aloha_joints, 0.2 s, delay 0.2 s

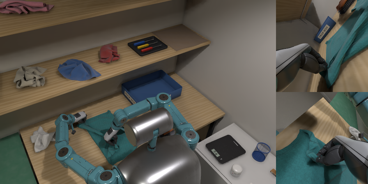R joints 105 15 -92 104 86 -66 9, 433 38 52, 0 -26 -96, 17 95 -26, 0, tips 16 38 125, 22 51 126, 4 48 126. L joints 87 24 -73 45 122 -51 -77, 716 119 33, 29 -27 -92, -24 91 -34, 0, tips 12 -40 124, 21 -46 124, 6 -50 125. Torso joints 208. Base. Camera -444 472 1311, 63 -43 -65, -53 -84 4
[1.527, 0.415, -1.271, 0.785, 2.132, -0.892, -1.348, 0.00, 0.012, -0.040, 0.124, 0.021, -0.046, 0.124, 0.006, -0.050, 0.125, 1.838, 0.261, -1.614, 1.815, 1.502, -1.159, 0.166, 0.00, 0.016, 0.038, 0.125, 0.022, 0.051, 0.126, 0.004, 0.048, 0.126, 0.208, 0.000, 0.000, 0.000]

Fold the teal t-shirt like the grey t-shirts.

[1.606, 0.441, -1.374, 0.897, 1.999, -0.837, -1.183, 0.00, 0.019, -0.075, 0.107, 0.019, -0.028, 0.113, 0.005, -0.039, 0.119, 1.834, 0.283, -1.534, 1.829, 1.518, -1.101, 0.167, 0.00, 0.020, 0.076, 0.105, 0.018, 0.027, 0.113, 0.005, 0.035, 0.118, 0.208, 0.000, 0.000, 0.000]
